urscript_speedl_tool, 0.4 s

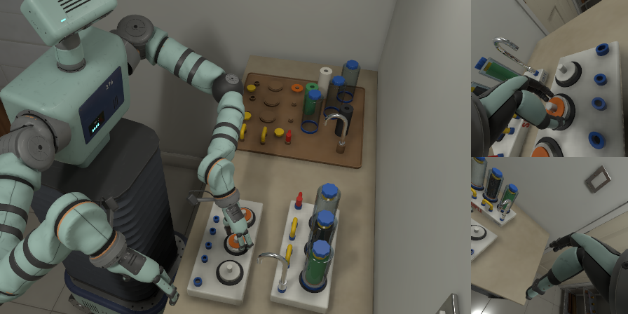R -159 779 385, 0 100 0, 92 0 -38, 81, tips 13 -10 103, 18 89 104, 3 90 105. L -3 1024 636, -1 100 1, -61 -2 79, 44, tips 12 -11 105, 18 -67 105, 3 -67 105. Base. Camera 1906, 0 74 67, 100 0 0

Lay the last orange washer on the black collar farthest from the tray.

speedl(in_tool([0.000, 0.000, 0.000, 0.00, 0.00, 0.00]), a=5) # right
rq_move(0) # right
set_thumb([0.000, 0.000, 0.000]) # right
set_index([0.000, 0.000, 0.000]) # right
set_middle([0.000, 0.000, 0.000]) # right
speedl(in_tool([0.001, 0.000, -0.006, 0.00, 0.00, 0.00]), a=5) # left
rq_move(103) # left
set_thumb([0.000, 0.000, 0.000]) # left
set_index([0.000, -0.002, 0.000]) # left
set_middle([0.000, -0.003, 0.000]) # left
set_base([0.000, 0.000, 0.000])
